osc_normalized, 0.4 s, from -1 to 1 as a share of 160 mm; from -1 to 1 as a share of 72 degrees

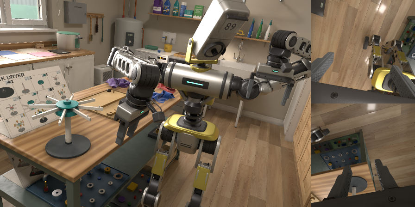R 542 -114 277, -3 -24 -97, 99 -14 0, 46. L 199 277 387, 0 0 -100, 0 -100 0, 110. Base. Camera 1076 140 631, -88 -28 -37, -35 93 11

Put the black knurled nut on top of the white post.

[0.000, 0.000, 0.000, 0.000, 0.000, 0.000, 0.17, 0.000, 0.000, 0.000, 0.000, 0.000, 0.000, -1.00, -0.037, 0.000, -0.002]
